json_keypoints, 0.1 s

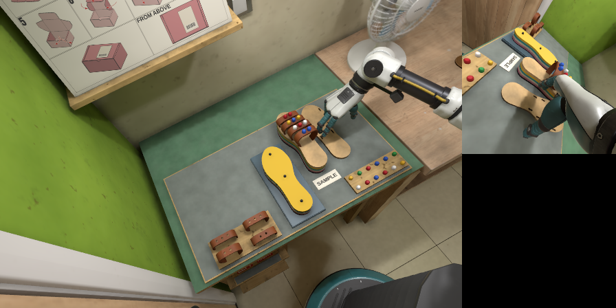R 429 -481 81, 0 1 -100, 57 82 1, 96, tips 15 -11 123, 23 104 125, 6 105 126, -10 41 66, -21 39 59. Base. Camera 354 72 896, 36 -34 -87, -86 -48 -17
{"arm": {"points": [428.3, -482.1, 201.1, 395.7, -529.1, 80.6, 461.7, -433.7, 81.5], "thumb": [15.2, -11.3, 123.0], "index": [23.4, 104.4, 124.8], "middle": [6.3, 105.0, 125.6], "ring": [-9.7, 40.7, 66.3], "little": [-21.0, 39.1, 59.5]}, "base": [0.0, 0.0, 0.000]}

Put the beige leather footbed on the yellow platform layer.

{"arm": {"points": [429.1, -479.8, 180.9, 396.5, -526.8, 60.5, 462.5, -431.4, 61.3], "thumb": [15.4, -11.1, 123.3], "index": [23.4, 104.6, 124.8], "middle": [6.3, 105.1, 125.6], "ring": [-9.8, 40.7, 66.4], "little": [-21.2, 38.9, 59.5]}, "base": [-0.1, -0.1, 0.000]}
